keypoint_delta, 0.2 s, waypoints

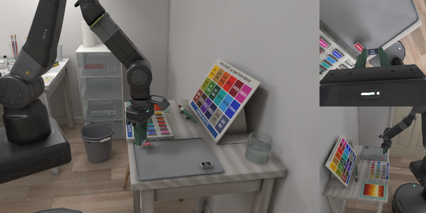R -55 431 746, 0 100 0, -42 0 -91, 30. Base. Camera 1292, 1 39 92, 100 -2 0

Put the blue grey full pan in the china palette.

R497501519505499493496499509 B500500500
